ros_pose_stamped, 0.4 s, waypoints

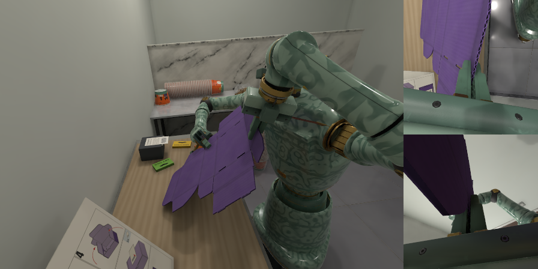R 521 -35 165, 15 95 26, -55 30 -78, 3. L 486 187 315, 11 -31 -94, -85 46 -25, 3. Base. Camera 768 559 567, -30 -83 -47, -92 38 -6
right_pose: {position: {x: 0.5214, y: -0.0354, z: 0.1652}, orientation: {x: -0.562, y: 0.236, z: 0.187, w: 0.771}}
right_gripper: {position: 0.0026}
left_pose: {position: {x: 0.4856, y: 0.1867, z: 0.3148}, orientation: {x: 0.492, y: -0.854, z: 0.164, w: 0.029}}
left_gripper: {position: 0.0025}
base: {forward: 0.0000, left: 0.0000, turn_left: 0.000}

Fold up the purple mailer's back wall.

right_pose: {position: {x: 0.5424, y: -0.0409, z: 0.1542}, orientation: {x: -0.625, y: 0.152, z: 0.124, w: 0.755}}
right_gripper: {position: 0.0000}
left_pose: {position: {x: 0.4868, y: 0.1842, z: 0.2863}, orientation: {x: 0.510, y: -0.844, z: 0.163, w: 0.029}}
left_gripper: {position: 0.0002}
base: {forward: 0.0001, left: 0.0001, turn_left: 0.000}
